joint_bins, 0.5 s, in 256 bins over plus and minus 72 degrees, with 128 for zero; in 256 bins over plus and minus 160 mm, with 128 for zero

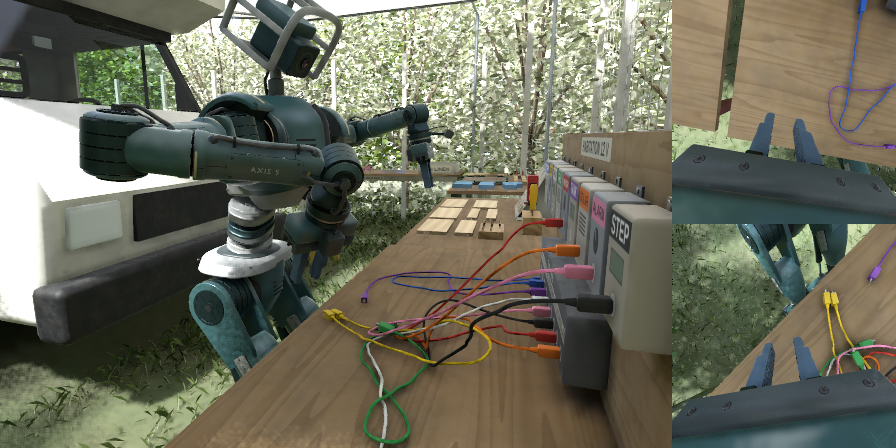R joints 102 91 -111 125 113 -93 -112, 236 -328 145, -41 29 -86, 57 82 1, 28. L joints 59 94 -46 130 93 -89 36, 338 373 231, 20 0 -98, -1 -100 0, 28. Torso joints 395. Base. Camera 540 -1019 368, -33 93 -18, 94 34 -2

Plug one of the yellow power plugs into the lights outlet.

128 128 128 128 128 128 128 64 128 128 128 128 128 128 128 64 128 127 148 128
